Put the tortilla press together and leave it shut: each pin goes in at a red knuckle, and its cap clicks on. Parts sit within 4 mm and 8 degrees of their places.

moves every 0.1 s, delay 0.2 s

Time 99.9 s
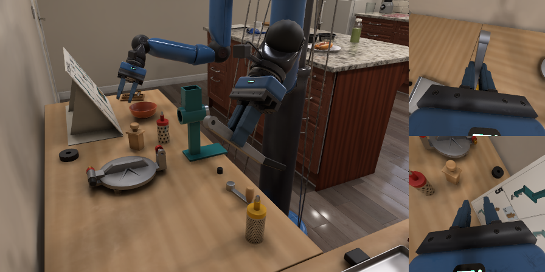C527 R427604522477571434407463492032e517574582 L514574380454571446446526580015e558573476

B490445500
B491444500
B491445500
B490446500
B491447500
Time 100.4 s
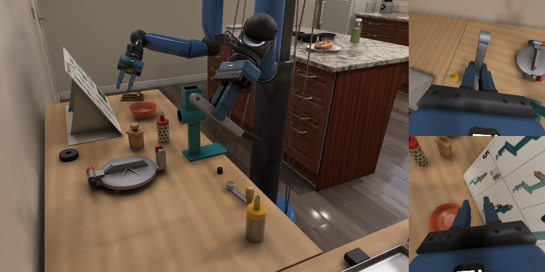C527 R420604551477571433407463492032e509574612 L507574410454570446446526580015e551573505

B492450501
B492454501
B492458500
B493463500
B495468500
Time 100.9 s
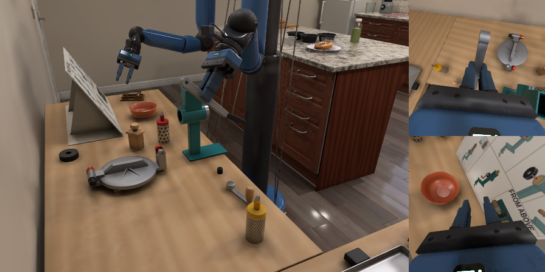C527 R413604579478571433407463492032e502574639 L500574437454570446446526580015e544573533

B496474500
B496480500
B497486500
B499492500
hold
